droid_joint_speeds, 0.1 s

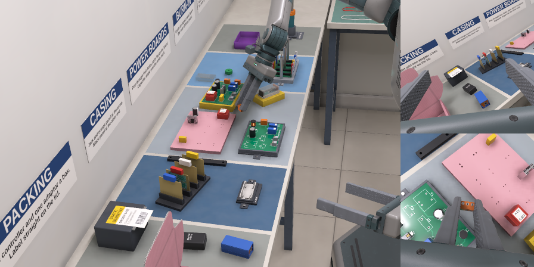R joints 109 38 -123 123 -122 48 69, 617 -122 880, 46 26 -85, 49 -87 0, 22. L joints -10 39 72 106 116 -90 120, 381 593 1038, 82 -57 -7, -57 -77 -28, 128. Torso joints 630. Base. Camera 549 1652 1871, 11 -84 -53, -99 -8 -7

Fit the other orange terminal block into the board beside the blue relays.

[0.12, 0.30, -0.10, 0.13, 0.50, -0.39, -1.13, 1.00, 0.00, 0.03, 0.01, 0.01, 0.01, 0.01, 0.04, 0.00, -0.020, 0.000, 0.000, 0.00]
